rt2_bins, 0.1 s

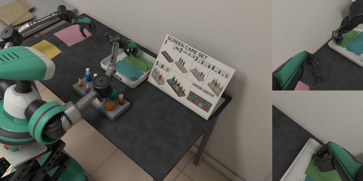R 821 -81 29, 8 2 -100, 100 -5 8, 0, tips 16 42 123, 21 56 125, 4 55 124, -13 52 122, -28 54 109. L 705 146 145, 8 -12 -99, -95 29 -11, 40, tips 14 -19 124, 21 -74 126, 4 -74 125, -13 -75 122, -28 -76 109. Base. Camera -159 -912 1124, 52 41 -75, 62 -78 1

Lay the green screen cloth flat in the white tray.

0 127 128 128 128 131 128 255 128 128 128 128 128 128 128 128 128 128 128 128 128 128 128 128 128 128 128 128 128 150 128 128 128 128 128 128 128 128 128 128 128 128 128 128 128 128 128 128
